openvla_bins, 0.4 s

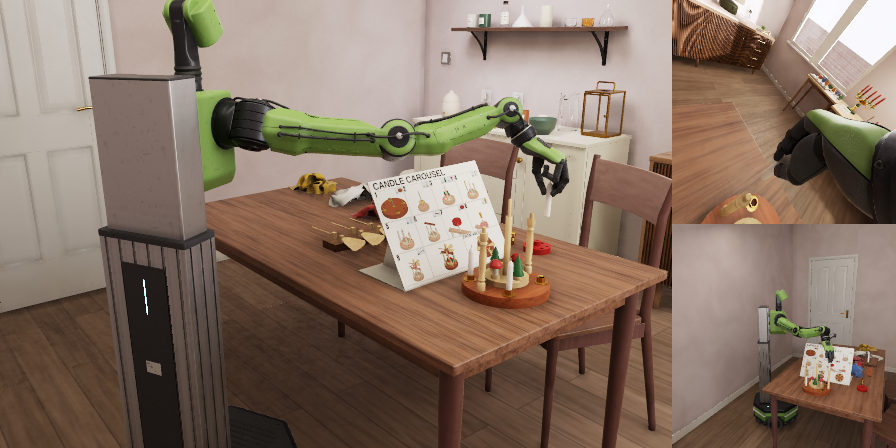R 532 -85 1625, 6 96 28, 92 5 -39, 5, tips 15 36 124, 24 54 125, 6 58 125, -10 43 56. Base. Camera 672, -2 -95 -30

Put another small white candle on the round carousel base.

95 113 169 127 145 135 0 128 128 128 128 128 128 128 127 127 128 128 128 128 128 128
